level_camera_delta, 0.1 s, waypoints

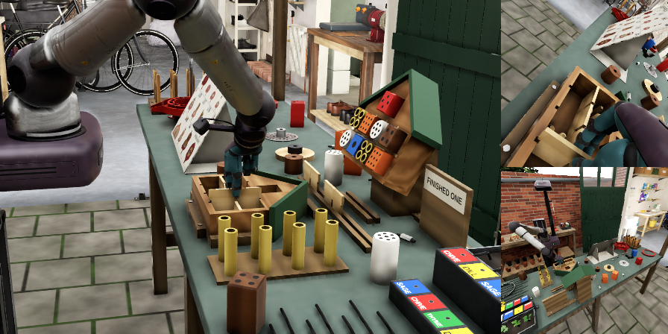R -25 472 1287, 0 100 0, -23 0 97, 0, tips 15 39 124, 23 53 125, 8 54 125, -10 43 56, -20 38 55. Base. Camera 561, 1 31 95, 100 -2 0

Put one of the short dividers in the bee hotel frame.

R501504497508500502499t503527488i497487495m498488493r500499500l501500500 B500500500
